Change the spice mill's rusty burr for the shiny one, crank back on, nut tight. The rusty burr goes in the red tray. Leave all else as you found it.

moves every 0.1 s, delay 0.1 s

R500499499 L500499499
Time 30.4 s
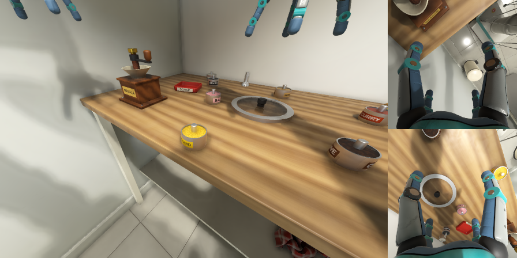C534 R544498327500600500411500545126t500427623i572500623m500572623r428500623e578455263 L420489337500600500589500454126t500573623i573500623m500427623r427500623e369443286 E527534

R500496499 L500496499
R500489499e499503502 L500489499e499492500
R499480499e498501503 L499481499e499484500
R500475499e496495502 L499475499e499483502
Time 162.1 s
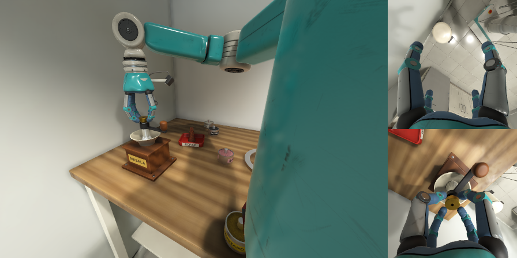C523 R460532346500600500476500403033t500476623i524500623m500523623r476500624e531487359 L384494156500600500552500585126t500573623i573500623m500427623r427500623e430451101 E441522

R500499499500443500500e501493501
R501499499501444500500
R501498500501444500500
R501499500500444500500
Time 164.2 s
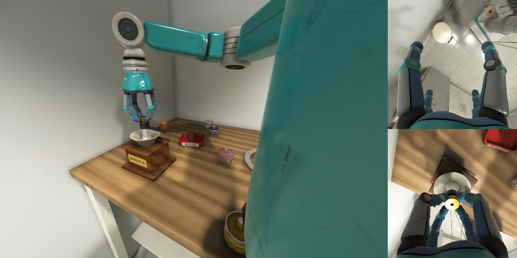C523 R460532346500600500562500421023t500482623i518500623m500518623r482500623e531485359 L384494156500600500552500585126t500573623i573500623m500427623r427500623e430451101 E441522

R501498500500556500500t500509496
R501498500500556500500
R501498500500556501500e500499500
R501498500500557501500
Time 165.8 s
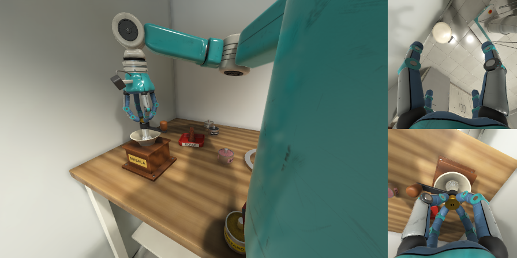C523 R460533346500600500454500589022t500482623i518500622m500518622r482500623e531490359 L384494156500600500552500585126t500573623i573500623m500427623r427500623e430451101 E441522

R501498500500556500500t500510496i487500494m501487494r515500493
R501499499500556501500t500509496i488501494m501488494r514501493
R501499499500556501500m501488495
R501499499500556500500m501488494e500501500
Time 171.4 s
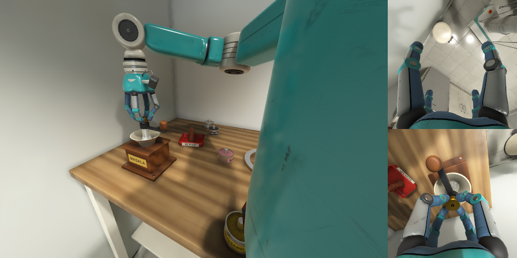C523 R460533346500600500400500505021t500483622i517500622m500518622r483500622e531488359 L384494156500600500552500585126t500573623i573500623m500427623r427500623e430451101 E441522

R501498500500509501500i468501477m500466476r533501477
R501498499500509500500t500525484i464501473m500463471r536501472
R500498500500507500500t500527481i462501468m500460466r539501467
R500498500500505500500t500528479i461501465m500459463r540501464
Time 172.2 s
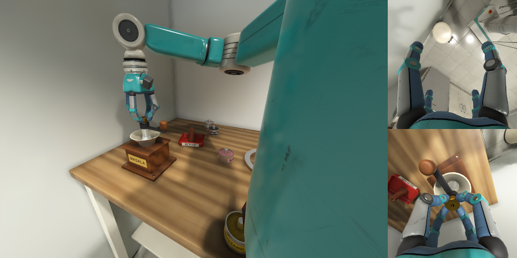C523 R460533346500600500401500516021t500483622i517500622m500518622r483500622e531489359 L384494156500600500552500585126t500573623i573500623m500427623r427500623e430451101 E441522

hold
Rt500525484i465501473m500463471r536501472
Rt500511494i483500491m500482491r518500491
Rt500499500i500500501m500500501r500500501
R501498500500500500500t500498500i502500500m500502500r499500500
Rt500497500i503500500m500503500r498500500
Rt500497500i503500499m500503499r497500499
R501494500500501500500t500489500i511500499m500511499r488500499
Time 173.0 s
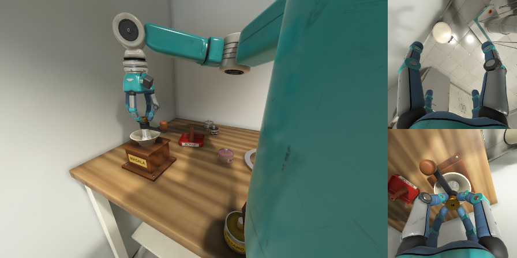C523 R460533346500600500401500516028t500480622i520500623m500521623r480500623e531489359 L384494156500600500552500585126t500573623i573500623m500427623r427500623e430451101 E441522

R501486499t500481501i519500500m500518500r480500500
R501473497i517500501r483500501
R502463494e499477502
R506460486e500471502
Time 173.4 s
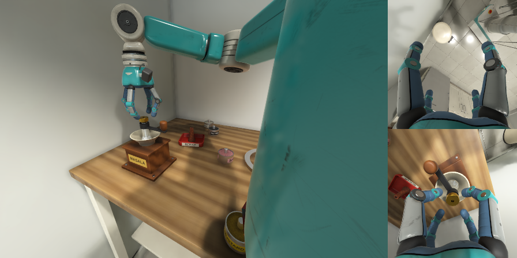C523 R460525345500600500401500516060t500463623i536500623m500536623r463500623e531483359 L384494156500600500552500585126t500573623i573500623m500427623r427500623e430451101 E441522

R510461479r498500500e502468502
R510468478e503473500
R508475482i501500500e501477499
R506483487e501485499
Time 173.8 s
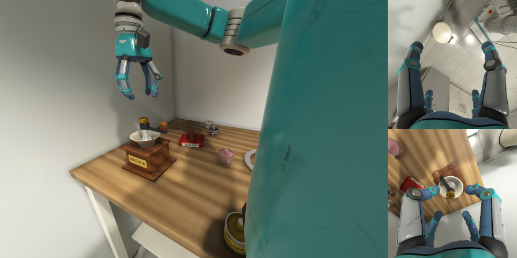C523 R464511337500600500401500516065t500461623i539500623m500539623r460500624e531471360 L384494156500600500552500585126t500573623i573500623m500427623r427500623e430451101 E441522

R504488492e501488499
hold
R501497499
hold
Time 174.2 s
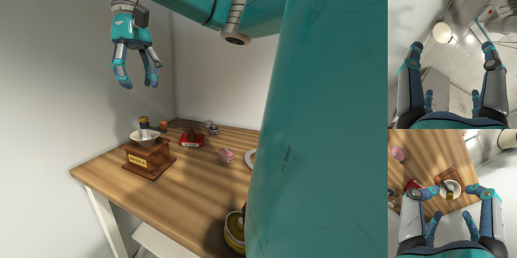C523 R465507335500600500401500516065t500461623i539500623m500539623r460500624e532468359 L384494156500600500552500585126t500573623i573500623m500427623r427500623e430451101 E441522

hold
hold
hold
hold
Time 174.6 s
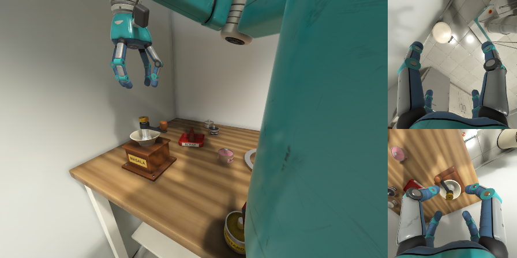C523 R465506335500600500401500516065t500461623i539500623m500539623r460500624e532468359 L384494156500600500552500585126t500573623i573500623m500427623r427500623e430451101 E441522

hold
hold
hold
hold
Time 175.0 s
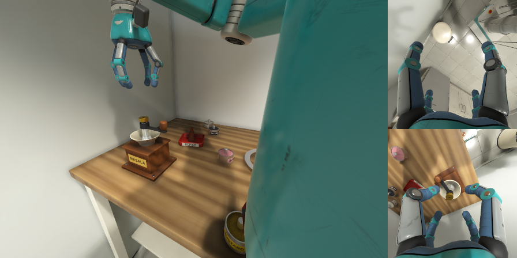C523 R465506335500600500401500516065t500461623i539500623m500539623r460500624e532468359 L384494156500600500552500585126t500573623i573500623m500427623r427500623e430451101 E441522

done
